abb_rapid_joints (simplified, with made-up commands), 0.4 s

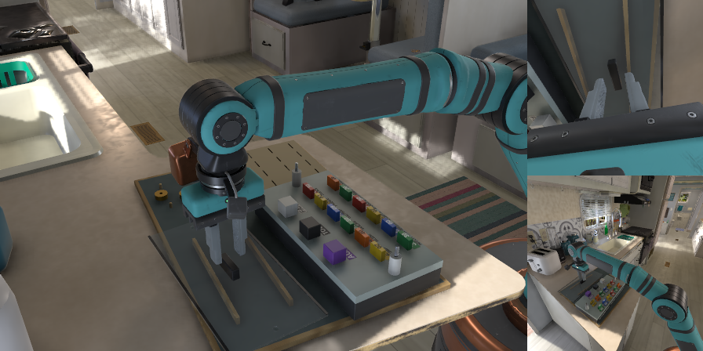R joints 20 31 55 0 94 86, 896 -308 71, -1 0 -100, 96 -28 -1, 29. Camera 1342 208 608, -61 -60 -51, -69 73 -3
MoveAbsJ [20.2,30.7,55.4,-0.3,94.0,86.3], v10, fine, tool0;
g_MoveTo 29.3;

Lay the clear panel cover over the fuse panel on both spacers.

MoveAbsJ [20.1,30.4,57.9,-0.2,91.6,86.3], v30, fine, tool0;
